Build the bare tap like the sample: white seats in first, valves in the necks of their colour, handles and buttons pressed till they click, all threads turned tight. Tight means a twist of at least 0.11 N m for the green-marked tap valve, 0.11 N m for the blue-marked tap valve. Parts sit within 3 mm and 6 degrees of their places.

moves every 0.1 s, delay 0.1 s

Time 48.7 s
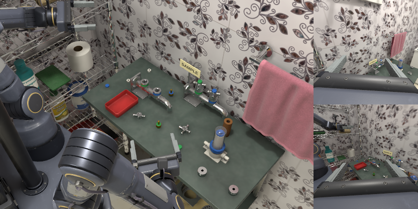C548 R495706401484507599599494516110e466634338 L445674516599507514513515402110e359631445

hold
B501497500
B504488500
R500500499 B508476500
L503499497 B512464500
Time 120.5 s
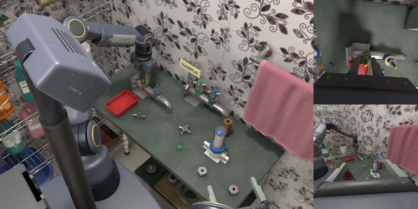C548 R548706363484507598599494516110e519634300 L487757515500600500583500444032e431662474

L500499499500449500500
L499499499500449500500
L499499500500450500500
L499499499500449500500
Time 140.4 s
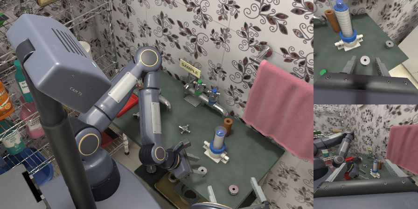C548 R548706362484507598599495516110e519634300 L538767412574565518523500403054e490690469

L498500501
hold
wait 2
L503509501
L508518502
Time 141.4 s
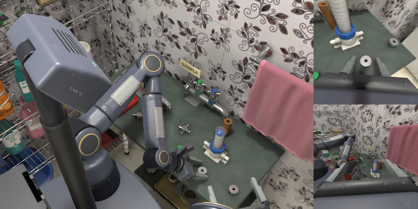C548 R548706362484507598599495516110e519634300 L542775413574565518523500403054e492697469

hold
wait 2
L499499500500500500477
hold
hold
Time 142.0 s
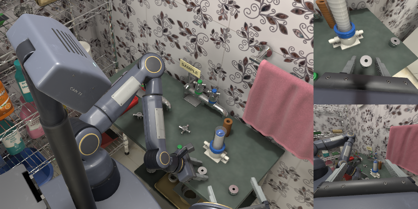C548 R548706362484507598599495516110e519634300 L542776413574565518523500403052e493698469

hold
hold
hold
L499497500
L497484504500498500500
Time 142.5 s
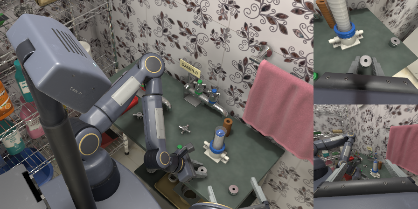C548 R548706362484507598599495516110e519634300 L542776413574565518523500403034e493698469

L494470511500497500500
L486466525500494500500
L479470537500492500500
L475475545500492499500
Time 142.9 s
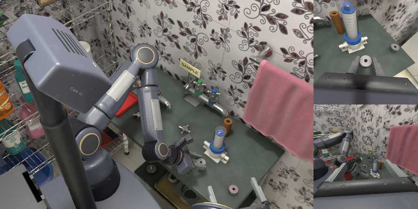C548 R548706362484507598599495516110e519634300 L538764421572565523530500405034e480683474

L474480548500492499500
L473484548500491500500
L472486549500491500500
L472487550500491500500e436472495
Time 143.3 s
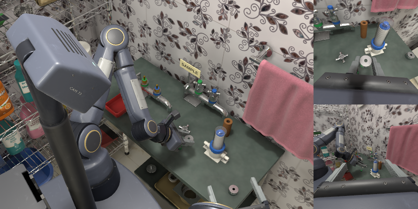C548 R548706362484507598598494516110e519634300 L527756441569565532542500409034e453670478

L472487550500491500500e439472487
L473487549501491500500e446471480
L473486550501491500500e452471473
L473486549500491500500
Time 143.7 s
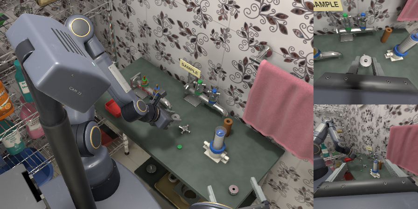C548 R548706362484507598598494516110e519634300 L517751461565565540552500414034e434660473

L472486548500492500500
L472486550501491500500
L472487549501491500500
L473487549500491500500
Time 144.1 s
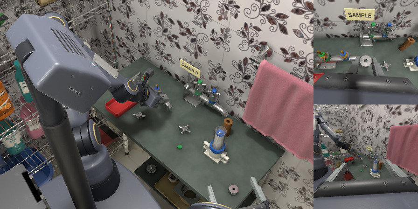C548 R548706362484507598598494516110e519634300 L506745483559565548563501422034e419649460

L472488550500491500500
L472490548500492500500
L473494546500492500500
L479502536501493500500
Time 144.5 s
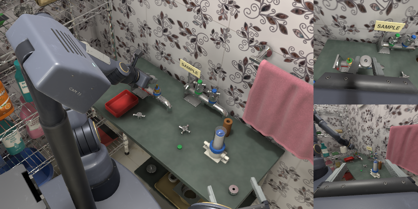C548 R548706362484507598599494516110e519634300 L494741505553565555572500431034e414645452

L486510524501494500500
L493508511
hold
L499499499
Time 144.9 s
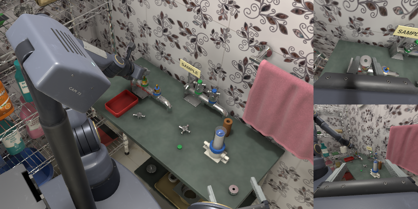C548 R548706363484507598599494516110e519634300 L488743516548565559577501437034e412648456

hold
L499501499
L500508499
L500515499
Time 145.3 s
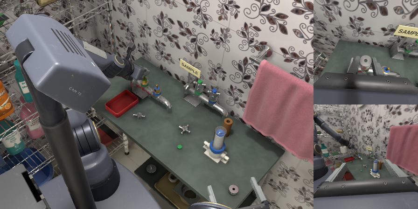C548 R548706362484507598599494516110e519634300 L488745516548565560578501437034e412649457

L500519499
L499518499
L499517499
L499514499
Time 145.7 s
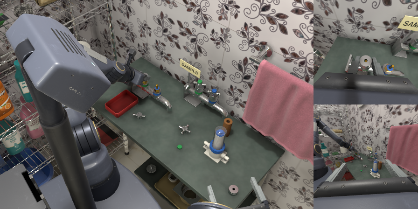C548 R548706363484507598599494516110e519634300 L488752516548565559577501437034e410655462

L499508499
hold
hold
hold
L499499499499500500520
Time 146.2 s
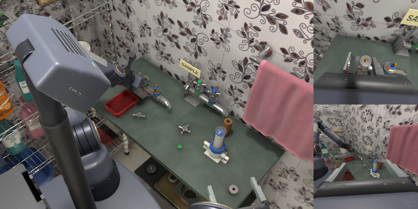C548 R548706363484507598599494516110e519634300 L488755516548565559577501437034e409659466

hold
hold
hold
hold
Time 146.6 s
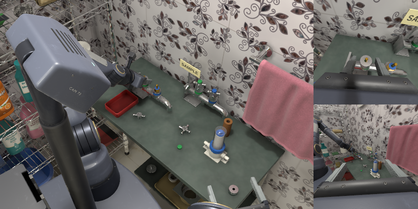C548 R548706363484507598599494516110e519634300 L488755516548565559577500437054e409659465

hold
L501491499501501500500
L501476498501502499500
L506465490500504499500
L514461477500507500500
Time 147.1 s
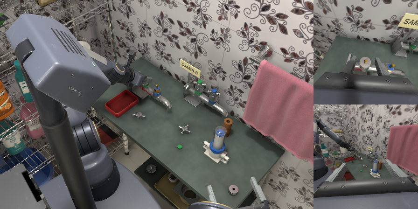C548 R548706363484507598599494516110e519634300 L488748515550564558576500435054e410651458

L522468466500509500500
L528478458500510500500
L530488455500510500500
L531495453500510499500
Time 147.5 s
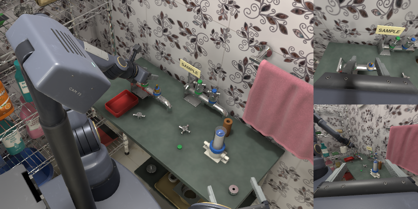C548 R548706362484507598599494516110e519634300 L498737500557565551567500426054e416642448

L530499453501509499500
L530501452500509499500
L530501453500510500500
L530501453500510500500
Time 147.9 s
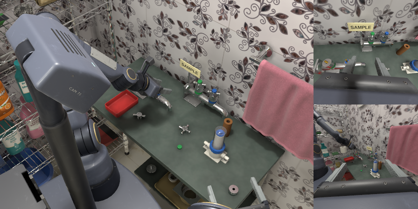C548 R548706362484507598599494516110e519634300 L510736482563564544557500418054e419642450

L530502452500510499500
L530502452500509499500
L530501453500509500500
L530501452500510500500
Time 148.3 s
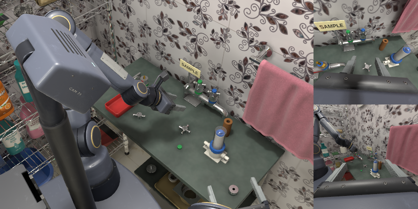C548 R548706362484507598599494516110e519634300 L523737461569563535545500411054e429646458

L529501453500510499500
L530501452500510499500
L530501452500509499500
L530501452500509499500e549517506
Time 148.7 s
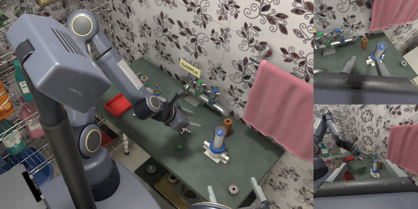C548 R548706363484507598599494516110e519634300 L538738437574563523530500405054e452653465

L529502452500510500500e548517501
L529502451500510500500
L528504453500509499500
L527509454500509499500
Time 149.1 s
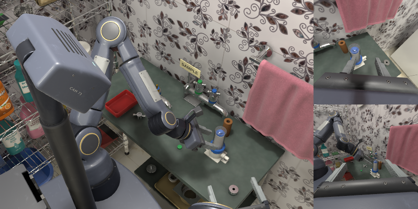C548 R548706362484507598599494516110e519634300 L549739419576563514518501402054e468658464

L526518456500510499500
L523527461500510499500
L517536469499510499500
L511544480499509499500
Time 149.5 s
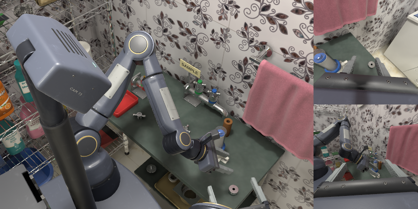C548 R548706362484507598599495516110e519634300 L562749398578562502502501400054e493673458

L505544489500508500500
L500535496500507500500
L498522499
L498508500
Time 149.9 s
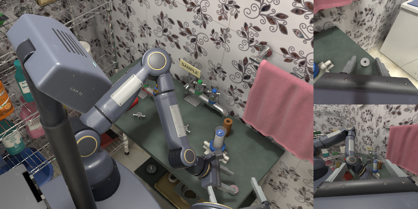C548 R548706362484507598599495516110e519634300 L564765393578562494491501400054e498685459

L499501500500501500500
hold
hold
L503509500
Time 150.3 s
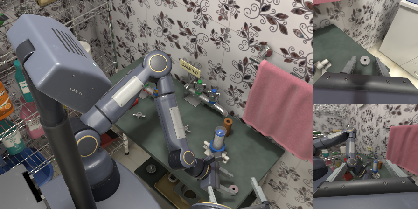C548 R548706362484507598599494516110e519634300 L564767393578562492490500401054e499687460

L508518500
L509519500
L507516500
L503509500
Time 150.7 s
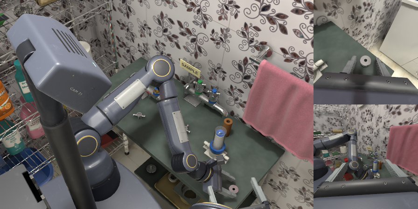C548 R548706362484507598599495516110e519634300 L567773393578562492490500401054e501693459

hold
hold
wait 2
L499499500500500499477
hold
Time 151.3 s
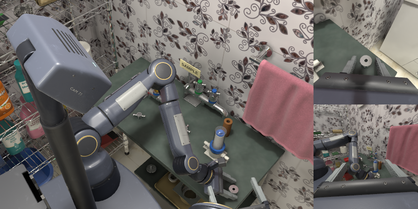C548 R548706362484507598599495516110e519634300 L568776393578562492490500401054e502695459

hold
hold
hold
hold
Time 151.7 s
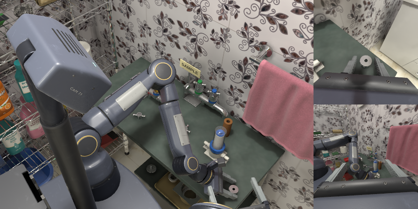C548 R548706362484507598599495516110e519634300 L568776393578561492490501401036e502695459

hold
hold
L499491500500499500500
L499475500500497500500
L499460501500494500500
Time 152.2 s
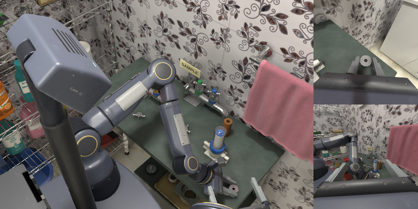C548 R548706362484507598599495516110e519634300 L568773393578562493491500400034e501692459

L499449502500491500500
L498444504500490500500
L496444506500489500500
L492447513500489500500
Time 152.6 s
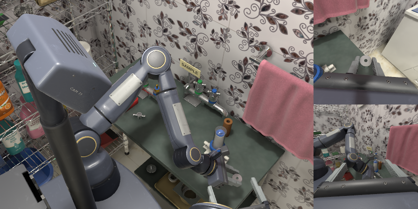C548 R548706362484507598599495516110e519634300 L568751394579562503504500400034e495672454

L487451521500489500500
L481460531500489500500e464470507
L475473540500488500500e460477513
L470485548500488500500e458482514
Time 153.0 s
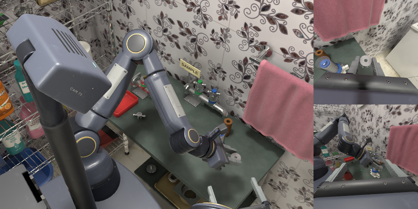C548 R548706362484507598598495516110e519634300 L563733403577562515519500402034e484661455

L469496549500489500500
L468502550500489500500
L468506549501488500500
L469507548501488500500
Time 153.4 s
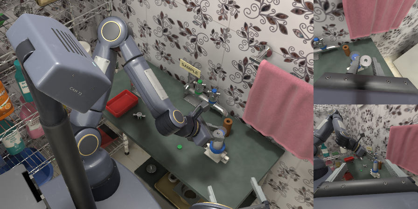C548 R548706362484507598598494516110e519634300 L550730424574562527535500406034e466654461

L469508547500489500500e465496507
L469508548500489500500e464497506
L469507548500489500500e465495501
L468507548500488500500e466494498
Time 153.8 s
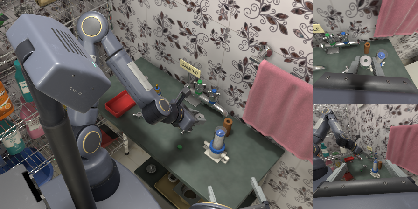C548 R548706362484507598599495516110e519634300 L535734448567562541553500415034e446651464

L468507547500488500500e469495497
L468507547501489500500
L467507548501489500500
L468507548500489500500
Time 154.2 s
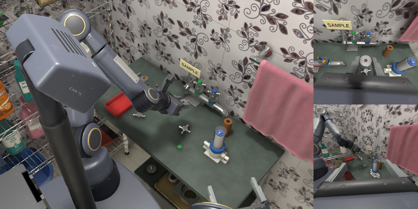C548 R548706362484507598598494516110e519634300 L522738469559562552566500425034e433649462

L468507548500488500500
L468507547500488500500
L468507546500489500500
L472505541500490500500
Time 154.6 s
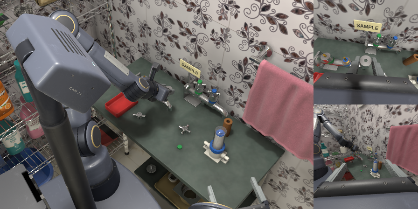C548 R548706362484507598599494516110e519634300 L509741490549562561578500437034e425648461

L478504532501492500500
L487502518501496500500
L493501508500498500500
hold
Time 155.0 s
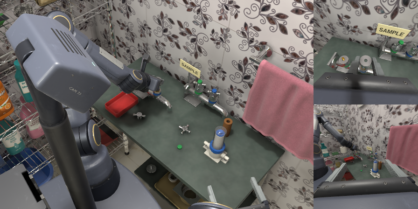C548 R548706363484507598599494516110e519634300 L501743503543562566584500445034e423649461

hold
hold
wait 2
L500499498
hold
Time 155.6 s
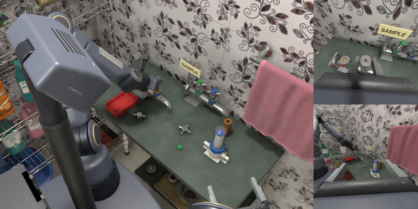C548 R548706363484507598599494516110e519634300 L501743503543562566584500445034e423649461

hold
L500499499
hold
L500501499
L499507500e498510510
L499515500
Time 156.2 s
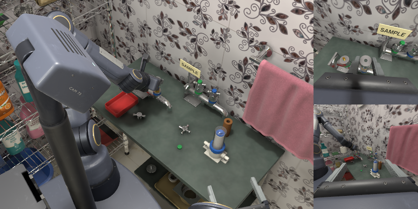C548 R548706362484507598599494516110e519634300 L501743502543562566584500445034e423649461

L499518500
L499518499
L499517499
L499514499
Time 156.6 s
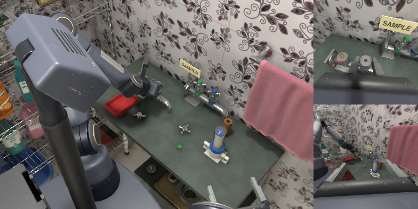C548 R548706363484507598599494516110e519634300 L501752502543562566584500445034e423659470

L499508499
hold
L499500499
hold
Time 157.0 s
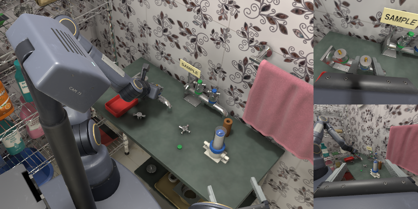C548 R548706362484507598599494516110e519634300 L501755502543562566584500445034e423661472

L499500500500500500538
hold
hold
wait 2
L500499499
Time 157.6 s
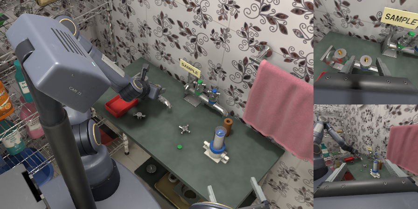C548 R548706363484507598599494516110e519634300 L501755502543562566584500445073e423661472

L499498498
L492491491499497501500
L484487483496494502500
L476496472494490503500
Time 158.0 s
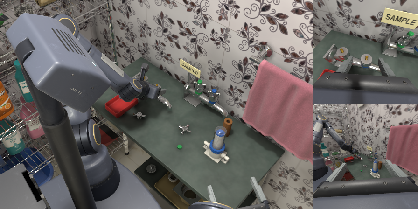C548 R548706363484507598599494516110e519634300 L499753500540563566585500448072e423659471

L469512465492486504500
L466523463490484505500
L469527465490484504500
L477528474491487503500
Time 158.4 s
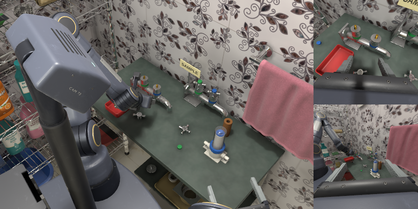C548 R548706362484507598599494516110e519634300 L484760484521575563595500469072e427657470

L487525486494491502500
L494516493497494501500
L498506497499498501500
hold
